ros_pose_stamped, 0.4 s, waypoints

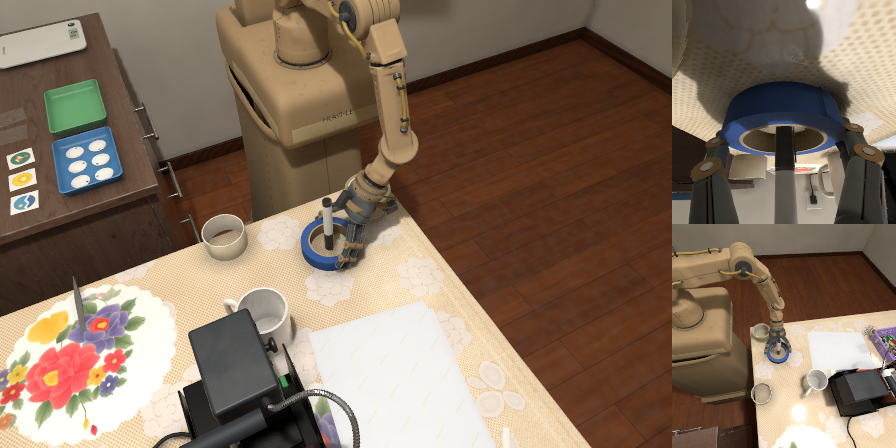R 379 -94 21, -3 -55 -84, 100 -5 -1, 104, tips 0 -61 123, 10 57 124, -10 58 123. Camera 883 -314 738, -58 26 -77, 44 90 -2
pose: {position: {x: 0.3789, y: -0.0938, z: 0.0211}, orientation: {x: 0.694, y: 0.661, z: -0.209, w: 0.195}}
gripper: {position: 0.1042}
thumb: {thumb_x: 0.0000, thumb_y: -0.0612, thumb_z: 0.1228}
index: {index_x: 0.0097, index_y: 0.0570, index_z: 0.1238}
middle: {middle_x: -0.0097, middle_y: 0.0578, middle_z: 0.1235}

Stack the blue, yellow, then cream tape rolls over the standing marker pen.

pose: {position: {x: 0.3791, y: -0.0939, z: 0.0212}, orientation: {x: 0.694, y: 0.661, z: -0.209, w: 0.195}}
gripper: {position: 0.1059}
thumb: {thumb_x: 0.0000, thumb_y: -0.0674, thumb_z: 0.1201}
index: {index_x: 0.0097, index_y: 0.0636, index_z: 0.1226}
middle: {middle_x: -0.0097, middle_y: 0.0648, middle_z: 0.1221}
